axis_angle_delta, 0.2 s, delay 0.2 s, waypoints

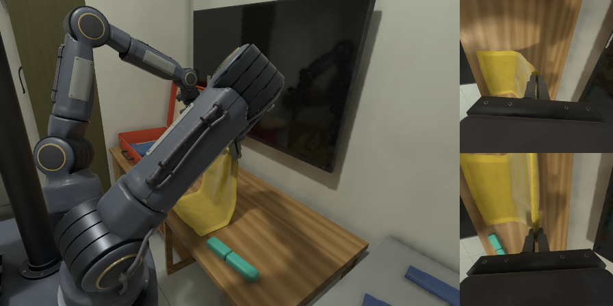R 516 16 254, 34 5 -94, 94 -1 34, 6. L 525 228 263, 33 -6 -94, 94 -2 33, 4. Base. Camera 14 -563 581, 58 71 -39, 79 -61 6

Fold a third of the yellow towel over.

right position: 3.8 -0.1 -3.7; rotation: -0.14 0.99 0.06 1.0; gripper: 0.7
left position: 4.0 0.1 -3.7; rotation: 0.08 0.97 0.23 1.3; gripper: 0.6
base: 0.0 -0.1 0.0
